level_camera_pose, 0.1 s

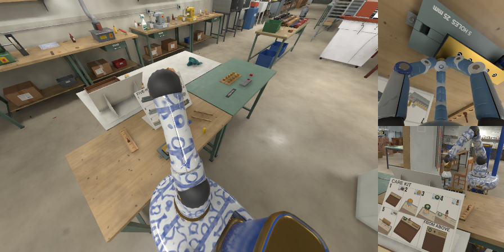R -84 689 539, -1 100 0, -68 0 -74, 19, tips 0 -18 146, 16 9 146, -14 8 146. Base. Camera 760, 0 76 65, 100 0 0
R479672385499600500432500426019t500500500i500500500m500500500 B500500500

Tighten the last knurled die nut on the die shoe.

R479672385499600500405500467004t500513494i483491491m515491491
